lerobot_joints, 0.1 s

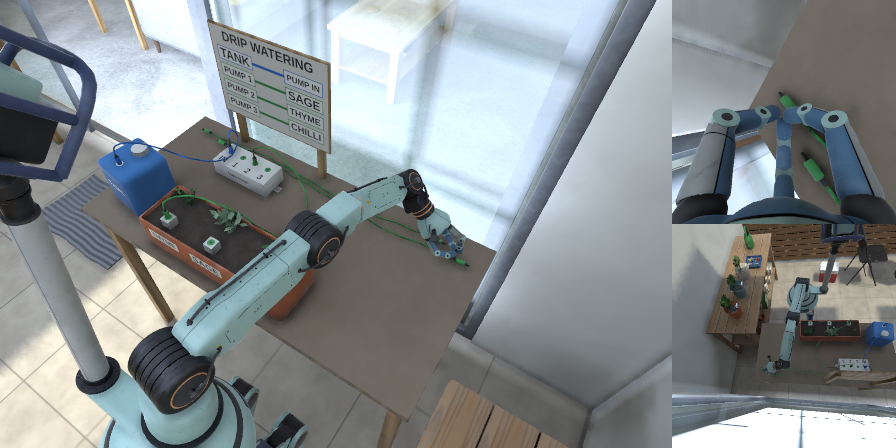R joints 10 67 32 -47 66 -85, 674 -302 823, 5 -71 -70, -4 70 -72, 3, tips 0 -13 143, 7 4 141, -7 4 141. Torso joints 192. Base. Camera -136 -432 1855, 53 35 -77, 55 -83 0
{"j1.pos": 9.9, "j2.pos": 67.0, "j3.pos": 32.5, "j4.pos": -47.4, "j5.pos": 66.3, "j6.pos": -84.6, "grip.pos": 2, "thumb_x.pos": 0.0, "thumb_y.pos": -13.2, "thumb_z.pos": 142.7, "index_x.pos": 6.9, "index_y.pos": 3.9, "index_z.pos": 140.9, "middle_x.pos": -6.9, "middle_y.pos": 3.8, "middle_z.pos": 141.0, "t1.pos": 191.6, "forward.pos": 0.0, "left.pos": 0.0, "turn_left.pos": 0.0}

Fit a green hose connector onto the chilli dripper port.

{"j1.pos": 10.8, "j2.pos": 69.9, "j3.pos": 28.9, "j4.pos": -47.1, "j5.pos": 66.1, "j6.pos": -85.8, "grip.pos": 0, "thumb_x.pos": 0.0, "thumb_y.pos": -12.3, "thumb_z.pos": 142.9, "index_x.pos": 8.0, "index_y.pos": 4.3, "index_z.pos": 142.0, "middle_x.pos": -7.5, "middle_y.pos": 4.3, "middle_z.pos": 142.1, "t1.pos": 191.6, "forward.pos": 0.0, "left.pos": 0.0, "turn_left.pos": 0.0}
